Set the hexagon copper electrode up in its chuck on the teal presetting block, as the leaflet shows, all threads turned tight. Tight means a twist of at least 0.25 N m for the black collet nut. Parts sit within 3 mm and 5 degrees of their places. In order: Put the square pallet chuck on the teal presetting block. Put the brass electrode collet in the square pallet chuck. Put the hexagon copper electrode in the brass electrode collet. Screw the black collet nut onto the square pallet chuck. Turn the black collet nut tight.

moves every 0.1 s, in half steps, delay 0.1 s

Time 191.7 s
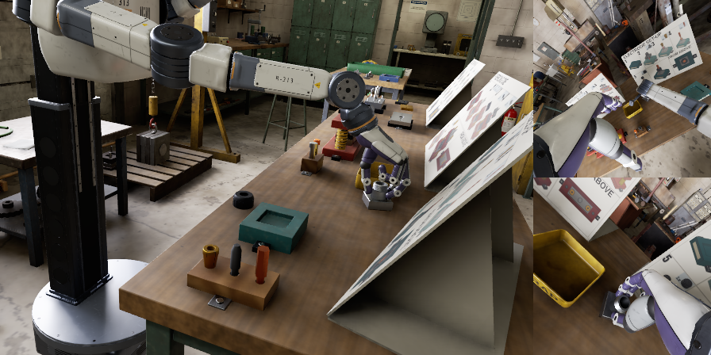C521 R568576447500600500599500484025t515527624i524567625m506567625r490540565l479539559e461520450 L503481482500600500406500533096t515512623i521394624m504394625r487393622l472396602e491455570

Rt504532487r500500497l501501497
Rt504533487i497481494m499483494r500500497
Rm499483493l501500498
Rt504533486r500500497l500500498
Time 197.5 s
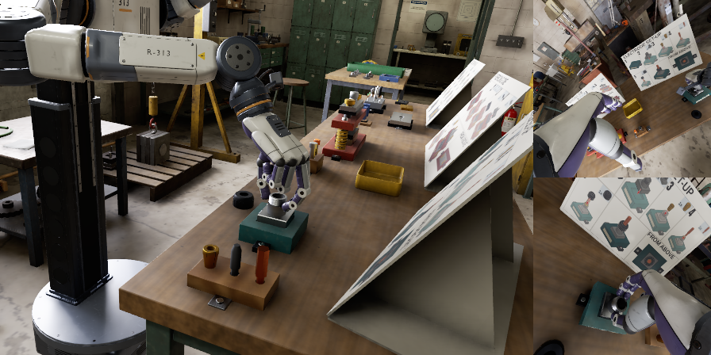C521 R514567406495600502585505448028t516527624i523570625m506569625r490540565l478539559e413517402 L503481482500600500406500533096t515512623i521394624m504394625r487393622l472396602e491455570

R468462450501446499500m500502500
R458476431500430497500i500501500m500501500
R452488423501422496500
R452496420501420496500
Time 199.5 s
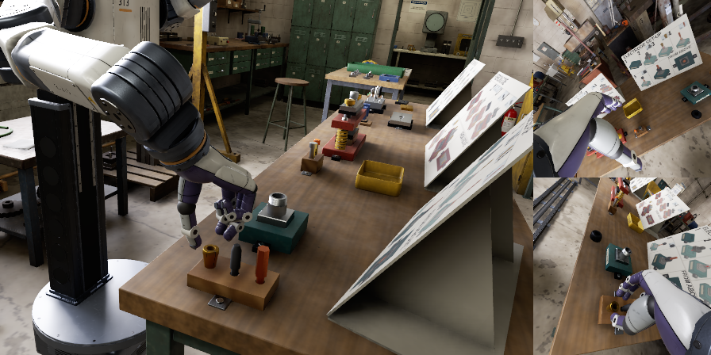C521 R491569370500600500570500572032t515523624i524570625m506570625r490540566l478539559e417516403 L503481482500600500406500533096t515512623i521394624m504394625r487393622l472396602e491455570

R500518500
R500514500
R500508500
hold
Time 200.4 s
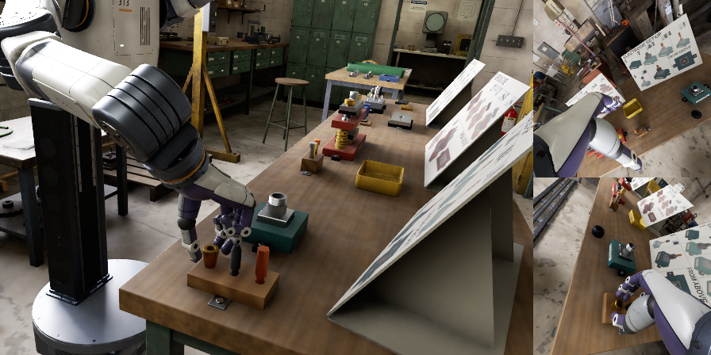C521 R491573370500600500570500571026t515526624i524567625m506567625r490540566l478539559e418518404 L503481482500600500406500533096t515512623i521394624m504394625r487393622l472396602e491455570

Rt500508500i500496500m500496500r500500501
Rt500502501m500496501
Rt500503500i500496500m500496500
Rt500501499i500498499m500498499r500500499
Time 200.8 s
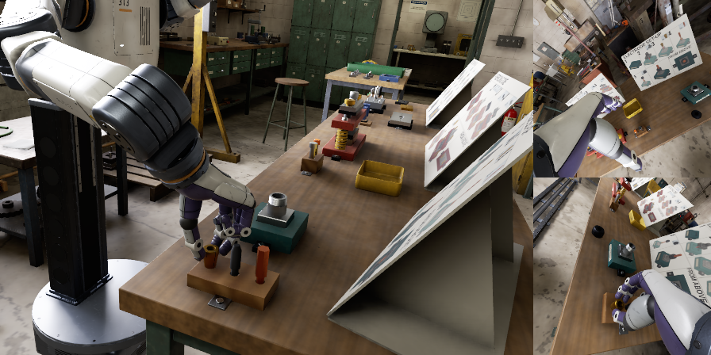C521 R491573370500600500570500571018t515531624i524563625m506564625r490540566l479539559e418518404 L503481482500600500406500533096t515512623i521394624m504394625r487393622l472396602e491455570

Rt500508498i499496499m500497498r500500498l500500498
Rt501513496i499495498m500495497r500500497
Rr500500497l500500497
Rt501512496i499493498m500494498r500500497
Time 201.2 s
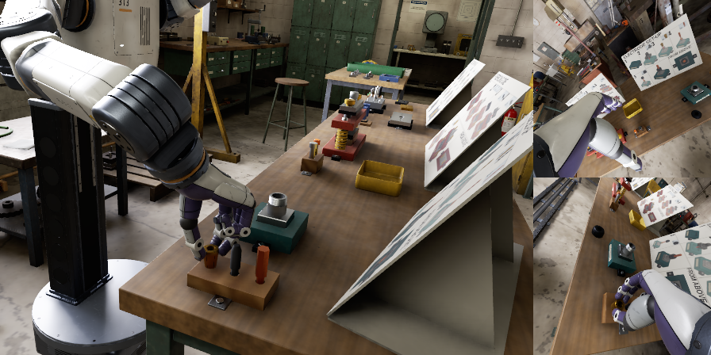C521 R491573370500600500570500571015t515532624i523562625m506562625r490540564l479539558e418518404 L503481482500600500406500533096t515512623i521394624m504394625r487393622l472396602e491455570

Rr500500497l501500497
Rr500500497
Rr500500497l501501498
Rr500500497l500500498
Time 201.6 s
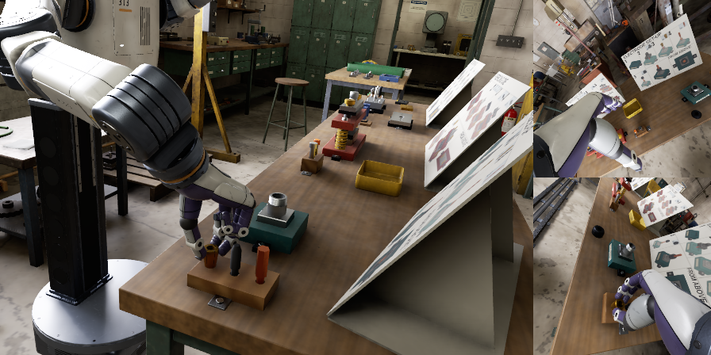C521 R491573370500600500570500571014t516532624i524562625m506562625r490540560l479539555e418518404 L503481482500600500406500533096t515512623i521394624m504394625r487393622l472396602e491455570

R500488500
R500470500r500501498l500500498
R506448511e483476489
R519436532
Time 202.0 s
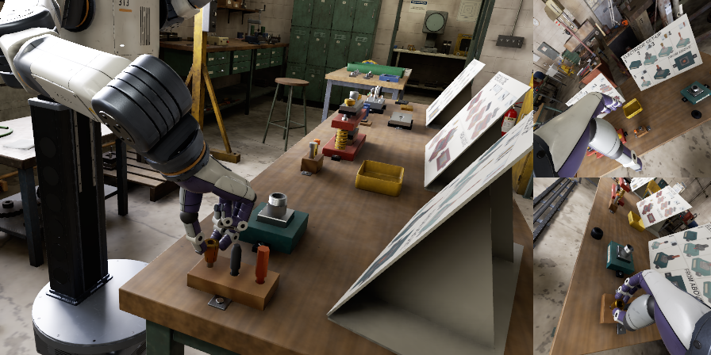C521 R491569370500600500570500571014t516532624i524562625m506562625r491540558l479540552e417518403 L503481482500600500406500533096t515512623i521394624m504394625r487393622l472396602e491455570

R534438557r499501499l500501499
R548450580
R558464592
R563476599r500502499l500501499
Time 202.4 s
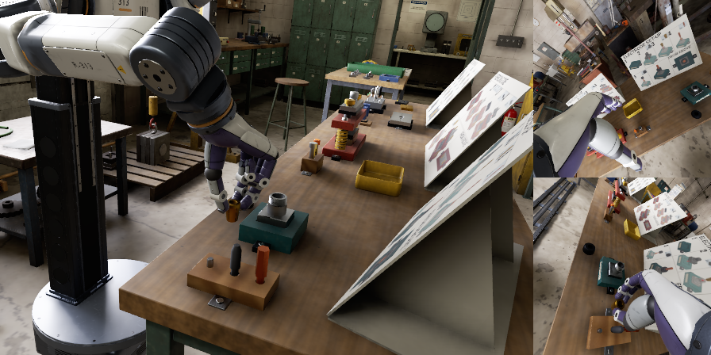C521 R498559381500600500570500571014t516532624i524562625m506562625r490541557l479541551e414514402 L503481482500600500406500533096t515512623i521394624m504394625r487393622l472396602e491455570

R561486598e519502510
R554494591e521498510
R547502576
R534510555
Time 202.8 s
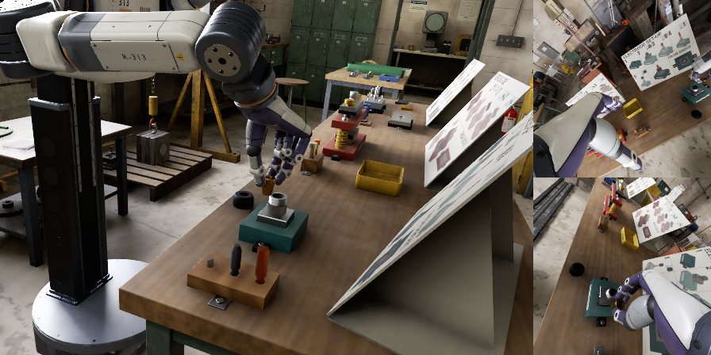C521 R510556399500600500570500571014t516532624i524562625m506562625r490543556l478541551e418514403 L503481482500600500406500533096t515512623i521394624m504394625r487393622l472396602e491455570

R522514535
R509510514
hold
R500500500
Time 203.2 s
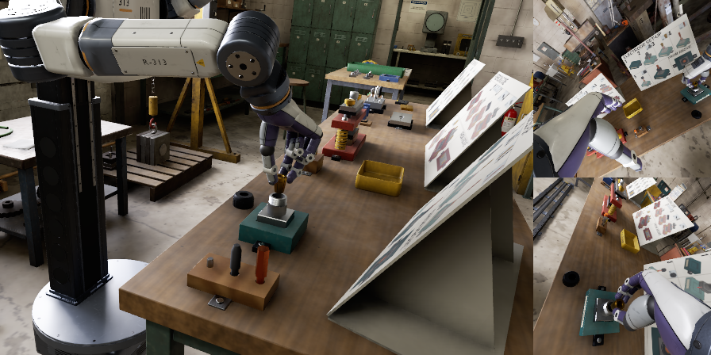C521 R513558405499600500570500571014t516532624i524562625m506562625r490543556l478541551e421516405 L503481482500600500406500533096t515512623i521394624m504394625r487393622l472396602e491455570

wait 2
R501502501
R501506501501500501500
R501510501
R500510500
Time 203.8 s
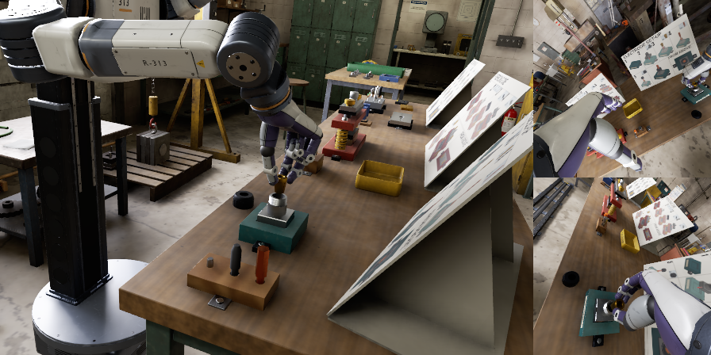C521 R514558405500600500570500571014t516532624i524562625m506562625r490543556l478541551e421516405 L503481482500600500406500533096t515512623i521394624m504394625r487393622l472396602e491455570

R500512500
R500512500
R500512500
R499512499499500501500
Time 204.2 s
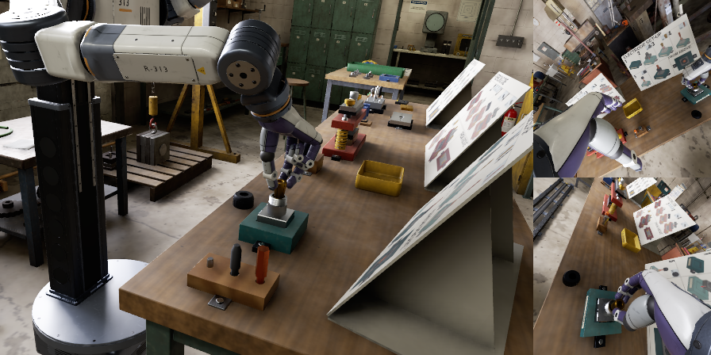C521 R514561406499600501570500571014t516532624i524562625m506562625r490543556l478541551e421517405 L503481482500600500406500533096t515512623i521394624m504394625r487393622l472396602e491455570

R499512499
R500512500
R500512500
R500512500
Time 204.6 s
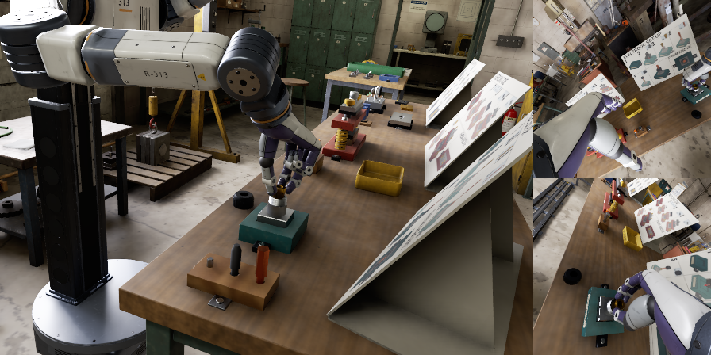C521 R514563405498600500570501571014t516532624i524562625m506562625r490543556l478541551e422518405 L503481482500600500406500533096t515512623i521394624m504394625r487393622l472396602e491455570

R500512500
R500512500
R500500500
R499498499
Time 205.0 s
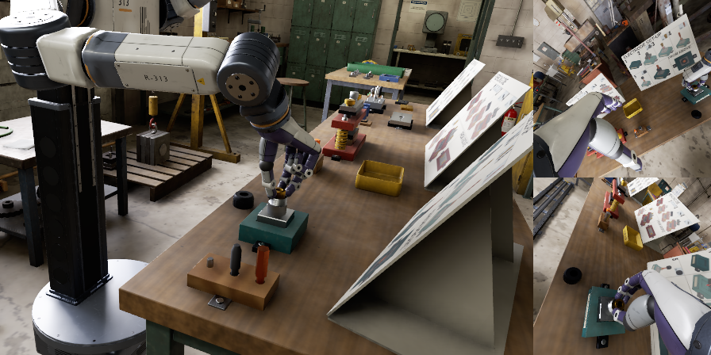C521 R514564406499600500570500571014t516532624i523561625m506561624r490543556l478541551e422518406 L503480482500600500406500533096t515512623i521394624m504394625r487393622l472396602e491455570

hold
hold
hold
R500500500
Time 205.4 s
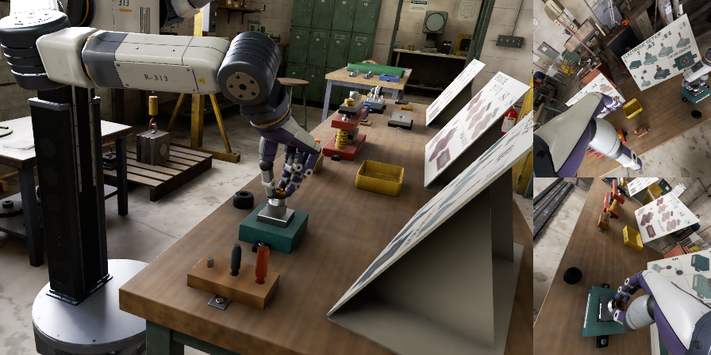C521 R514564405499600500570501571014t516532624i523561625m506561625r490543556l478541551e421518405 L503481482500600500406500533096t515512623i521394624m504394625r487393622l472396602e491455570

Rt500507498i500497499m500497499
Rt500501500i500499500m500499500
Rt500498500i500502500m500502500
Rt500497500i500504500m500504500
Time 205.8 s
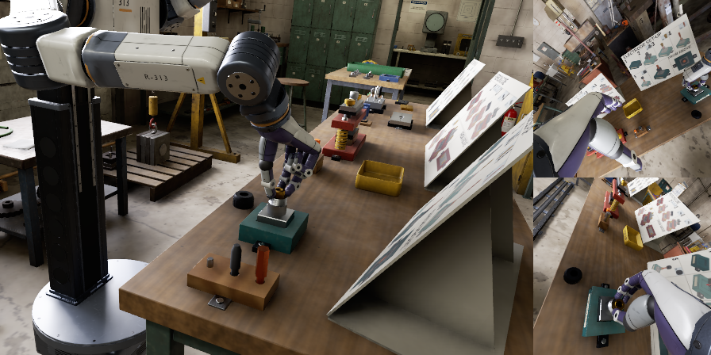C521 R514564405499600500570501571016t516531624i524562625m506561625r490543556l478541551e422518405 L503481482500600500406500533096t515512623i521394624m504394625r487393622l472396602e491455570

hold
Ri500502500
Rt500499500i500502500m500502500r500499502l500499502
Rt500499500r500499504l500499503
R499492499t499499501i500500501m500500501r500498507l501498506
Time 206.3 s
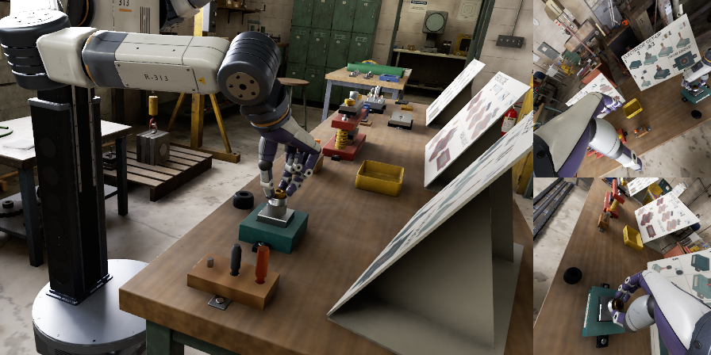C521 R514564405499600500570501571022t516529624i524565625m506565625r490543556l478541551e422518406 L503481482500600500406500533096t515512623i521394624m504394625r487393622l472396602e491455570

R499474496500504500500
R498460479500512500500i500499500
R495460451501524499500r500500502l500500502
R490470421501532499500r500500502l500500502
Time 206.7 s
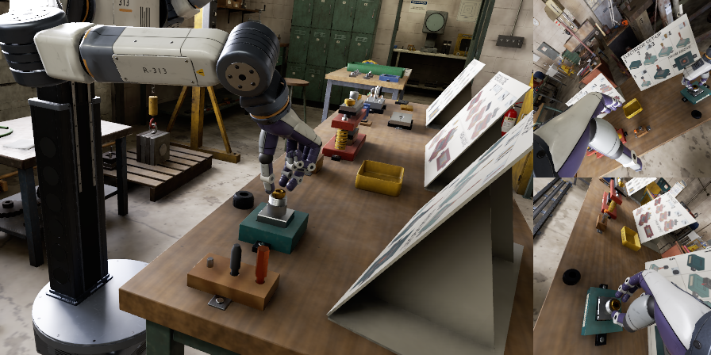C521 R513560404499600500572501569023t515527625i524566626m506566626r490541563l479539557e421517405 L503481482500600500406500533096t515512623i521394624m504394625r487393622l472396602e491455570

R487482401500540500500r500500502
R488490391499544499500r500500502l500500502
R488496391499544499500
R488500394499542499500e499484496
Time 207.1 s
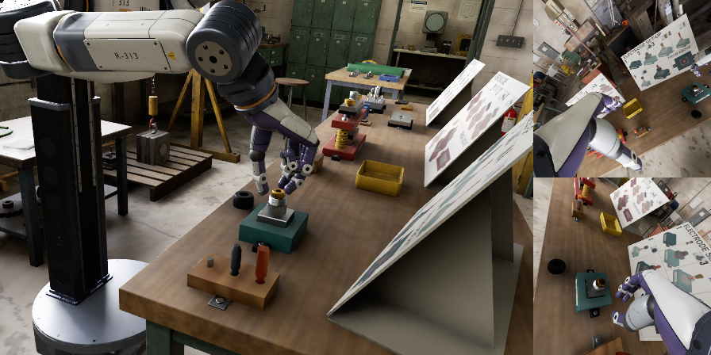C521 R511556387499600501587500549023t515528625i524565625m506566626r490541565l479539559e418514403 L503481482500600500406500533096t515512623i521394624m504394625r487393622l472396602e491455570

R490506404499538499500
R490512418497534500500
R493518441497526500500
R496516463499518499500
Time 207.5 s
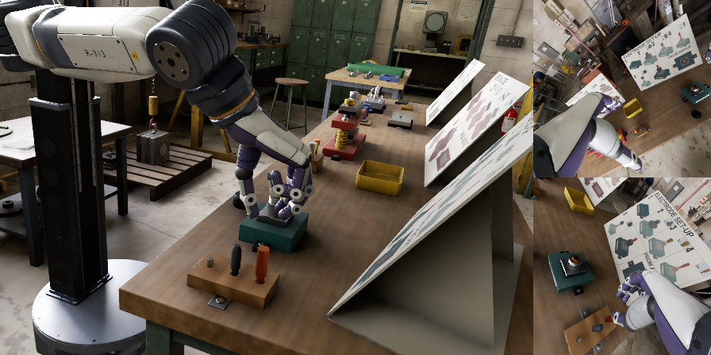C521 R509557368500600501597500525023t515528625i524565625m506566626r490541566l478539560e418512403 L503481482500600500406500533096t515512623i521394624m504394625r487393622l472396602e491455570

R498510484
R500504494
R500500500499500501500
hold
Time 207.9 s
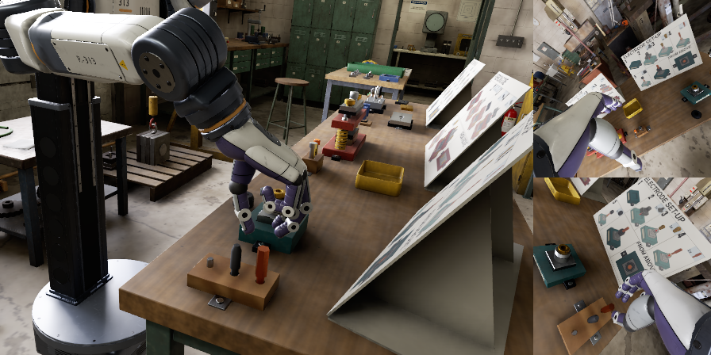C521 R508559363501600500598499517023t515528625i524565625m506566626r490541566l478539560e419513403 L503481482500600500406500533096t515512623i521394624m504394625r487393622l472396602e491455570

hold
R500522500
R501540501
R501552501
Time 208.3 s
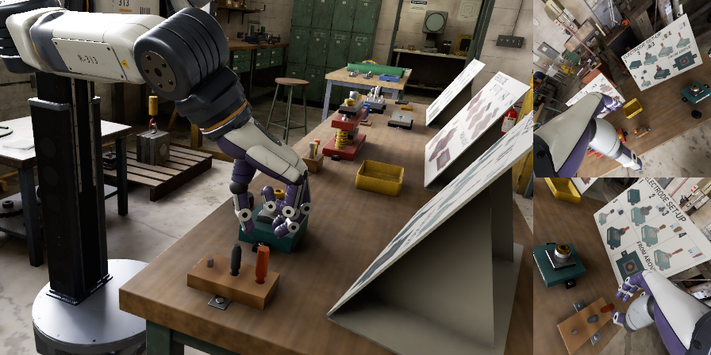C521 R508559363500600500598500518023t515528625i524565625m506566626r490541566l478539560e419513403 L503481482500600500406500533096t515512623i521394624m504394625r487393622l472396602e491455570

R501544501
R500532500
R499518499
R500508500
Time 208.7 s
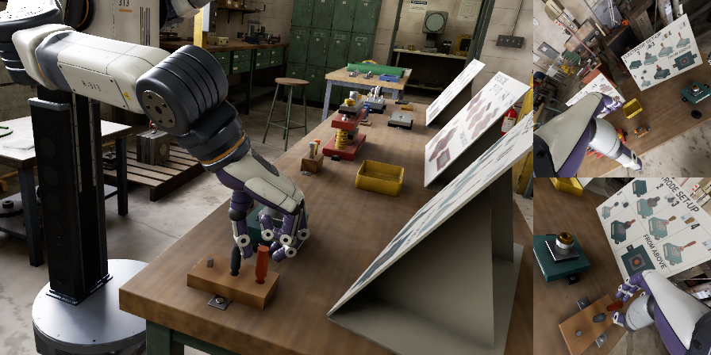C521 R508568364500600500598500518023t515528625i524565625m506566626r490541566l478539560e420517404 L503481482500600500406500533096t515512623i521394624m504394625r487393622l472396602e491455570

hold
hold
R500500500t500506500i500495500m500494500
hold
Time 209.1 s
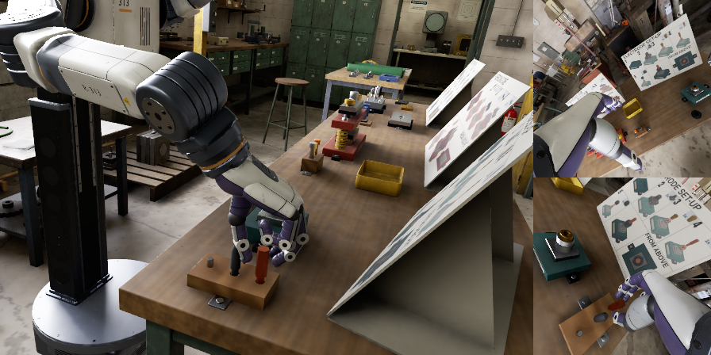C521 R508569364500600500598500518023t515528625i524565625m506565626r490541566l478539560e420517405 L503481482500600500406500533096t515512623i521394624m504394625r487393622l472396602e491455570

Rt500506500i500495500m500494500
Rt500506500i500495500m500494500
Rt500505500i500495500m500494500
Rt500501500i500495500m500494500
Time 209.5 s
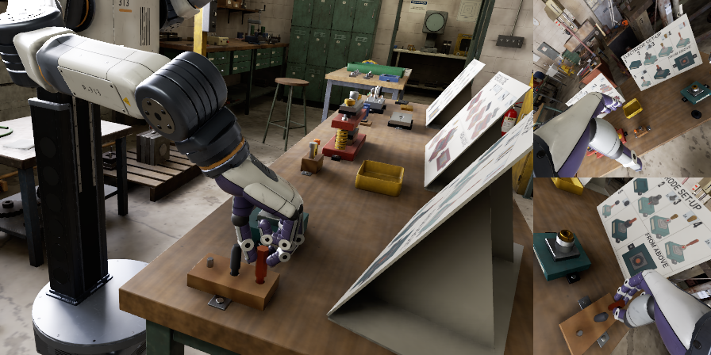C521 R508569364500600500598500518009t515534625i524559626m506558626r490541566l478539560e420517405 L503481482500600500406500533096t515512623i521394624m504394625r487393622l472396602e491455570

Rt500505498i499498499m500498498
Rt501511496i499497498m500497497r500500498l501500498
Rt502518493i498495497m500495496r500500497
Rt501516495l501500497
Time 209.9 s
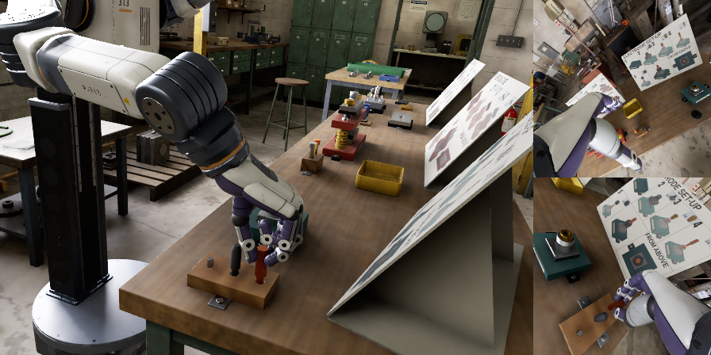C521 R508569364500600500598500518007t515536624i524559625m506557625r490541565l479539559e420517405 L503481482500600500406500533096t515512623i521394624m504394625r487393622l472396602e491455570

Rt501514495i498492497m499493497r500500497l501500497
Rt501513496r500500497
Rl500500498
Rm500494497r500500497l500500498
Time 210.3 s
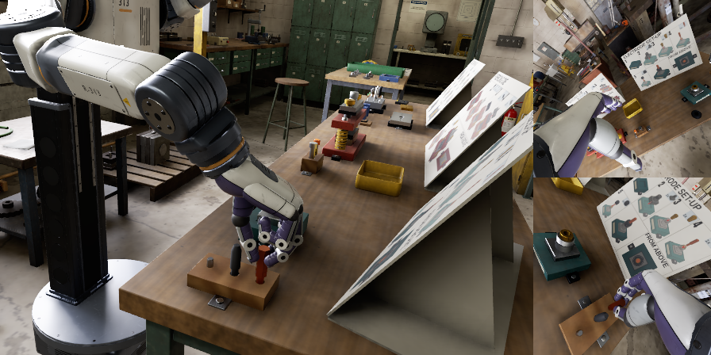C521 R508569364500600500598500518005t515537624i524559625m506556625r490540561l479539555e420517405 L503481482500600500406500533096t515512623i521394624m504394625r487393622l472396602e491455570

hold
Rr500501497l500501498
R500488500
R500468500
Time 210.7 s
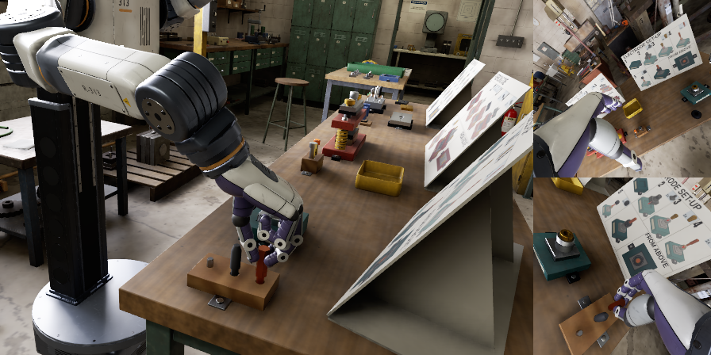C521 R508569364500600500598500518005t516537624i524559625m506556625r490541558l479540553e420517405 L503481482500600500406500533096t515512623i521394624m504394625r487393622l472396602e491455570

R500444511t500513495r499501498l500501498
R503426531500498500500
R507420559500496500500e460470481
R509430586
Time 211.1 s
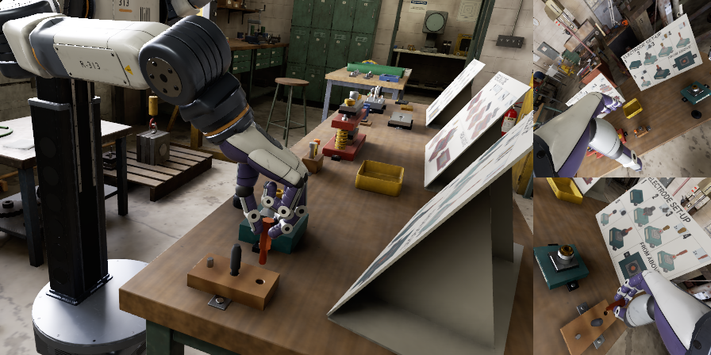C521 R509558367500600499598500518005t515537624i524559625m506556625r490542556l478541551e417514403 L503481482500600500406500533096t515512623i521394624m504394625r487393622l472396602e491455570

R511446610503496500500
R512460620503494500500
R512472617
R512484606500496500500
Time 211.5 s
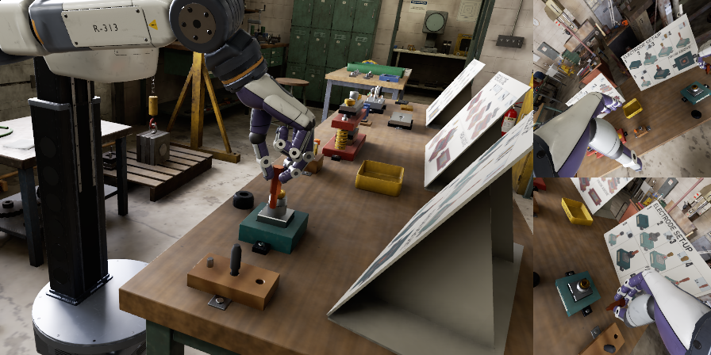C521 R511548388500600500598500521005t515537624i524559625m506556625r490542556l478541551e410511400 L503481482500600500406500533096t515512623i521394624m504394625r487393622l472396602e491455570

R510496590500496500500
R508508569e503496500
R505510544e500498500
R502506518
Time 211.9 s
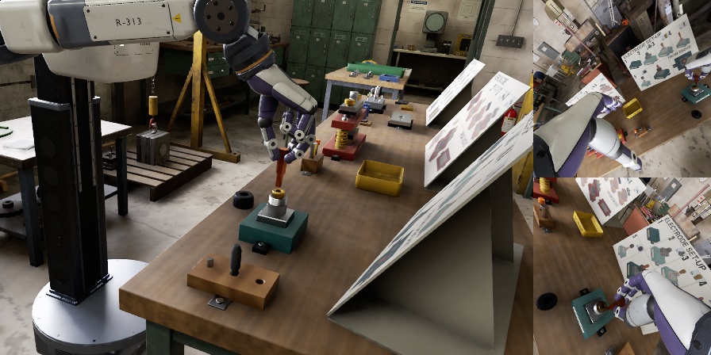C521 R513548404500600499597500523005t515537624i524559625m506556625r490542556l478541551e410511399 L503481482500600500406500533096t515512623i521394624m504394625r487393622l472396602e491455570

hold
hold
hold
R500500500500498500500
R500502500500494497500
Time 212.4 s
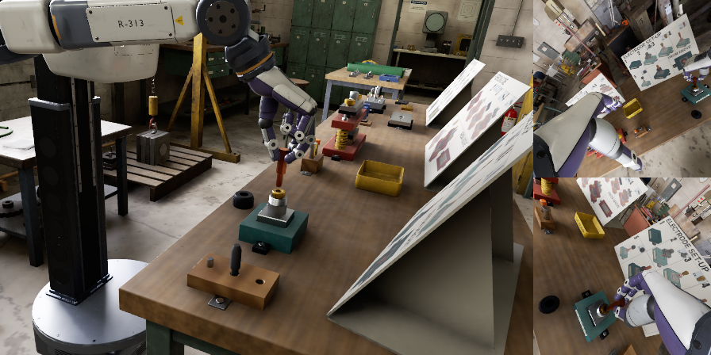C521 R513549405500600500597500523005t515537624i524559625m506556625r490542556l478541551e409511399 L503481482500600500406500533096t515512623i521394624m504394625r487393622l472396602e491455570

R500504500501492496500
R500508500501494496500
R500512500
R500512500t499512496m500495498r500501499l500501500
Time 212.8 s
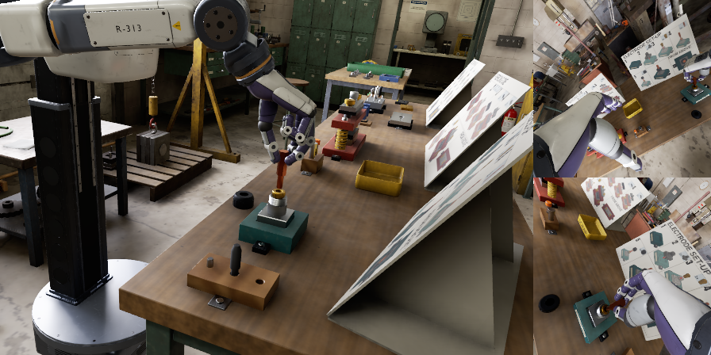C521 R513550405502600500596498527005t515537624i524559625m506556625r490542556l478541551e409512399 L503481482500600500406500533096t515512623i521394624m504394625r487393622l472396602e491455570

R500512500
R499512501
R499514501
R500514500
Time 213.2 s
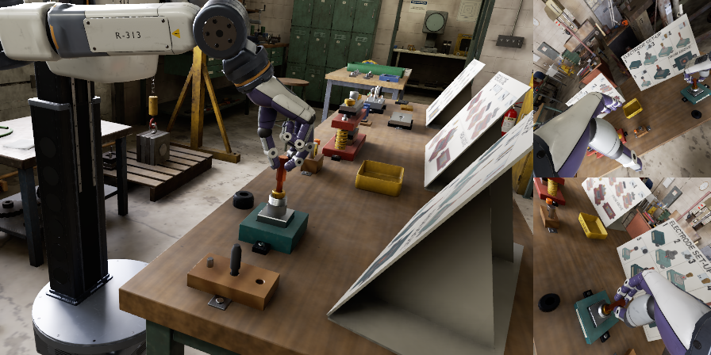C521 R513552405502600500596498527006t515537624i524559625m506556625r490543556l478542551e409513399 L503481482500600500406500533096t515512623i521394624m504394625r487393622l472396602e491455570

R500514500
R500512500
R500512500
R500512500
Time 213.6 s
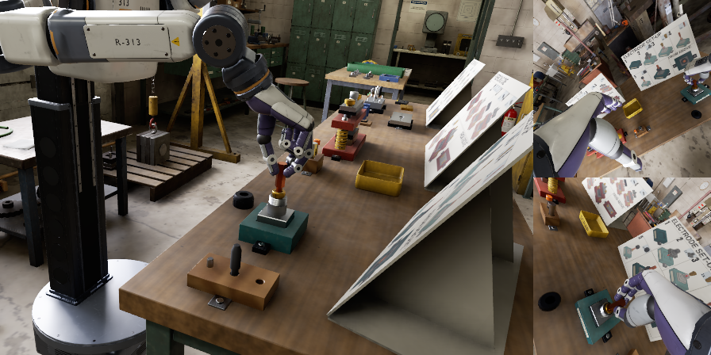C521 R513555405502600500596498527006t515537624i524559625m506556625r490543556l478542551e408514399 L503481482500600500406500533096t515512623i521394624m504394625r487393622l472396602e491455570

R500512500
R500512500
R500512500
R500500500
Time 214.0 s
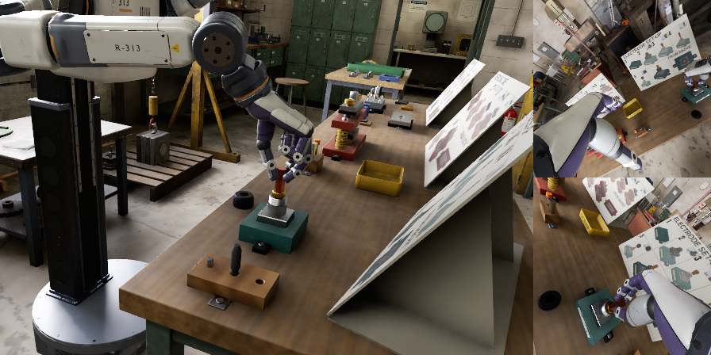C521 R513557405503600500596497527006t515537624i524559625m506556625r490543556l478542551e408515400 L503481482500600500406500533096t515512623i521394624m504394625r487393622l472396602e491455570

hold
hold
hold
hold
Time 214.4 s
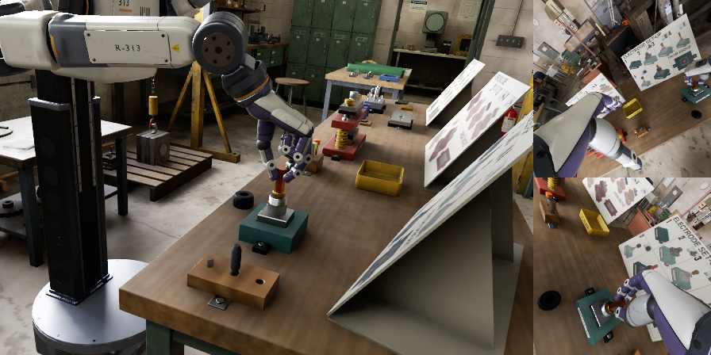C521 R514557405502600500596498527006t514537624i524559625m506556625r490543556l478542551e408515400 L503481482500600500406500533096t515512623i521394624m504394625r487393622l472396602e491455570

hold
hold
R500500500500506500500
R500500500500510500500t500509497i499494498m500496498
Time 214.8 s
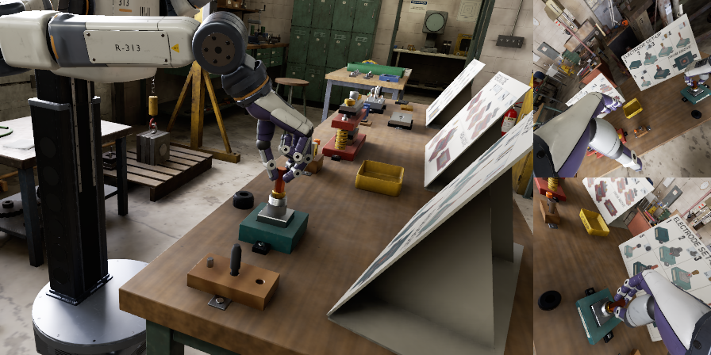C521 R513557405502600500596498527006t514537624i524559625m506556625r490543556l478542551e408515400 L503481482500600500406500533096t515512623i521394624m504394625r487393622l472396602e491455570

Rt500503499i500498499m500498499
R500500500501504499500t500499500i500501500m500501500
Rt500497500i500504500m500503500
Rt500496500i500505500m500505500
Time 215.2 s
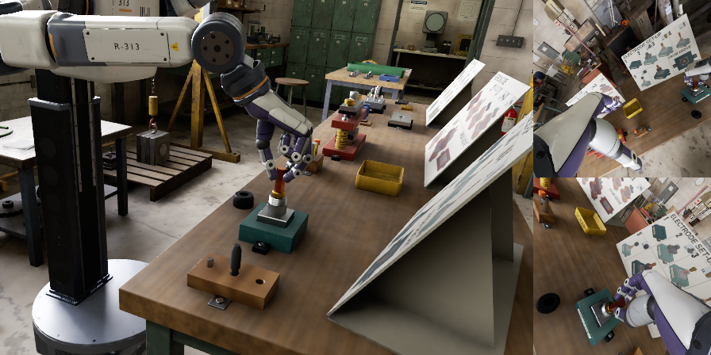C521 R513557405503600501597497523008t514535624i524560625m506557625r490543556l478542551e408515399 L503481482500600500406500533096t515512623i521394624m504394625r487393622l472396602e491455570

hold
Ri500501500m500504500r500500501l500500501
Rt500498500r500500503l501498503
R500496500t501494500i500504500m500507500r500497505l501497504
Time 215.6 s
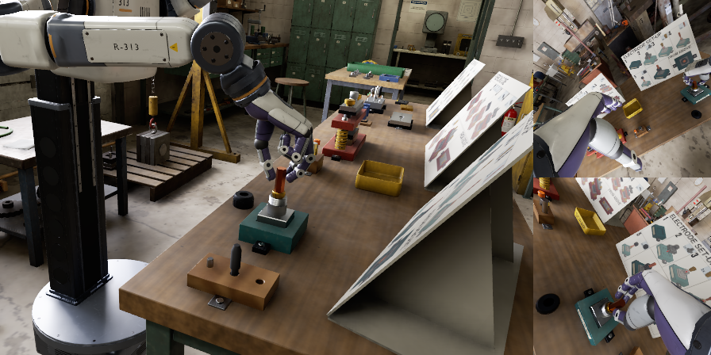C521 R513557405503600501597497523016t514532624i524564625m506562625r490543556l478542551e408515399 L503481482500600500406500533096t515512623i521394624m504394625r487393622l472396602e491455570

R500480500t501483500i500516500m500517500r500498506l500499503
R499462504499498501500r500499503l500499502
R485462524499488501500t500488500r500500502l500500502
R471478550499474501500r500500502
